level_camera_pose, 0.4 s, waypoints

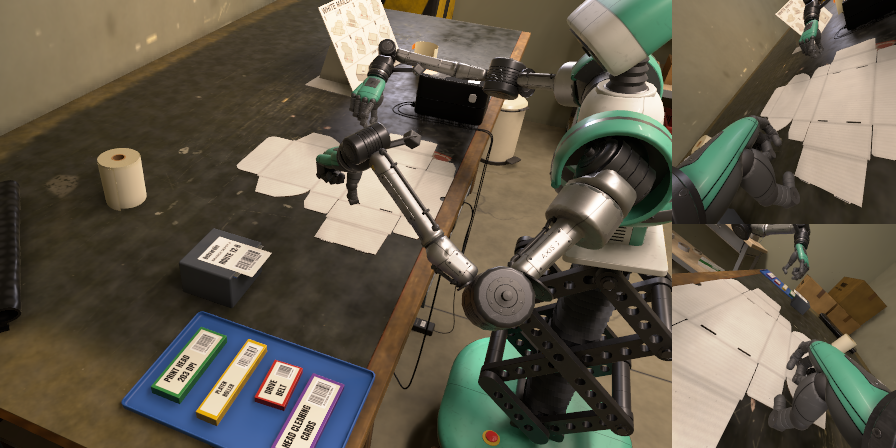R 124 691 1416, -11 97 -23, -40 -25 -88, 26, tips 16 19 106, 16 75 108, 6 44 75, -10 40 66, -21 39 60. L 49 618 970, 0 99 14, 38 13 -92, 27, tips 16 -17 107, 16 -74 107, 6 -44 75, -10 -40 66, -22 -39 60. Base. Camera 748, 3 59 81, 100 -5 0
R531673604489597477460475412026t500500500i500500500m500500500r500500500l500500500 L512655492500599514538513408027t500500500i500500500m500500500r500500500l500500500 B500500500

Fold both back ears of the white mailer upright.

R531676604490597478460475412024t500501500i500499500m500500499r500501500 L507661505502598519508519402025t501498499m500500499r500500499l501500500
